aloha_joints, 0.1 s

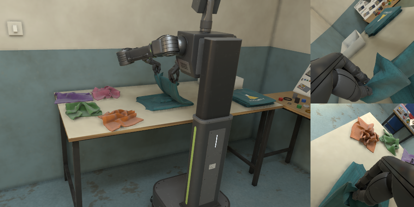R joints 55 26 -77 132 61 -81 7, 283 31 187, 0 -17 -99, -3 98 -17, 2, tips 12 27 105, 17 42 105, 4 43 105, -11 39 102, -24 40 92. L joints 66 36 -75 87 105 -55 -51, 521 42 187, 0 -18 -98, -3 98 -18, 3, tips 13 -28 105, 19 -44 106, 5 -43 106, -11 -39 103, -24 -40 92. Torso joints 781. Base. Camera -1141 906 658, 83 -43 -36, -44 -90 6
[1.147, 0.623, -1.306, 1.517, 1.838, -0.966, -0.890, 0.04, 0.013, -0.028, 0.105, 0.019, -0.044, 0.106, 0.005, -0.043, 0.106, -0.011, -0.039, 0.103, -0.024, -0.040, 0.092, 0.960, 0.454, -1.337, 2.310, 1.063, -1.409, 0.114, 0.03, 0.012, 0.027, 0.105, 0.017, 0.042, 0.105, 0.004, 0.043, 0.105, -0.011, 0.039, 0.102, -0.024, 0.040, 0.092, 0.781, 0.000, 0.000, 0.000]

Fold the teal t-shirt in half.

[1.149, 0.618, -1.309, 1.514, 1.835, -0.966, -0.886, 0.00, 0.015, -0.053, 0.095, 0.016, -0.029, 0.100, 0.004, -0.037, 0.102, -0.010, -0.038, 0.102, -0.023, -0.040, 0.092, 0.960, 0.460, -1.335, 2.315, 1.067, -1.408, 0.113, 0.00, 0.015, 0.052, 0.096, 0.016, 0.029, 0.100, 0.004, 0.036, 0.102, -0.011, 0.039, 0.102, -0.023, 0.040, 0.092, 0.781, -0.001, 0.028, 0.000]
